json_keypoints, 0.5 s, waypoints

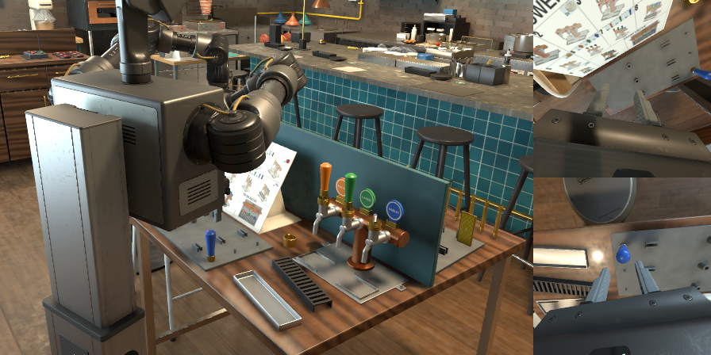R 338 54 163, -1 -1 -100, 15 99 -1, 44. L 610 262 312, 0 0 -100, -86 -51 0, 44. Base. Camera -696 -880 817, 76 54 -36, 59 -81 2
{"right": {"points": [338.4, 54.4, 283.0, 332.8, 21.8, 163.3, 342.7, 85.5, 162.8]}, "left": {"points": [610.1, 261.9, 431.8, 582.4, 245.8, 311.8, 637.5, 278.1, 311.7]}, "base": [0.0, 0.0, 0.000]}

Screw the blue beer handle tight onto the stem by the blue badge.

{"right": {"points": [334.6, 57.3, 211.1, 330.8, 25.3, 91.1, 337.8, 89.4, 91.1]}, "left": {"points": [610.5, 260.6, 431.7, 582.8, 244.6, 311.8, 637.9, 276.9, 311.7]}}
